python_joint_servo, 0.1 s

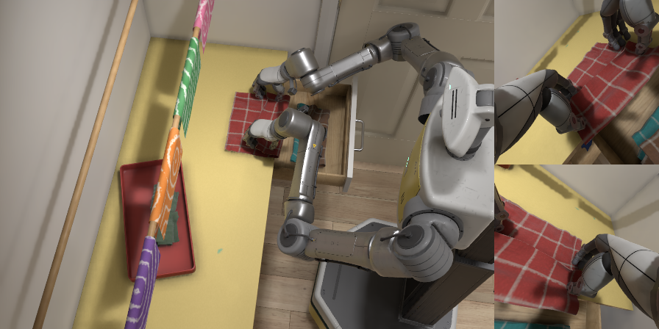R joints 16 56 -35 117 27 -70 56, 575 -362 785, -6 1 -100, 99 -10 -6, 40, tips 14 23 134, 25 79 135, 6 79 135, -11 80 131. L joints 47 0 -68 90 11 -90 71, 547 -180 788, -6 1 -100, -98 21 6, 40, tips 14 -23 134, 25 -79 135, 6 -79 135, -11 -79 131. Torso joints 701. Base. Camera 349 768 2441, 12 -46 -88, -97 -26 0
right.servo_j([0.272, 0.985, -0.603, 2.036, 0.471, -1.225, 0.977])
right.gripper.move(0.040)
right.move_thumb(0.014, 0.023, 0.134)
right.move_index(0.025, 0.079, 0.135)
right.move_middle(0.006, 0.079, 0.135)
right.move_ring(-0.011, 0.080, 0.131)
left.servo_j([0.814, 0.006, -1.180, 1.572, 0.193, -1.570, 1.241])
left.gripper.move(0.040)
left.move_thumb(0.014, -0.023, 0.134)
left.move_index(0.025, -0.079, 0.135)
left.move_middle(0.006, -0.079, 0.135)
left.move_ring(-0.011, -0.079, 0.131)
torso.move(0.701)
base.move(0.000, 0.000, 0.000)

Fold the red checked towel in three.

right.servo_j([0.299, 0.972, -0.609, 2.008, 0.479, -1.226, 0.967])
right.move_index(0.024, 0.079, 0.135)
right.move_middle(0.006, 0.078, 0.135)
left.servo_j([0.825, 0.008, -1.168, 1.552, 0.203, -1.554, 1.229])
left.move_middle(0.007, -0.079, 0.135)
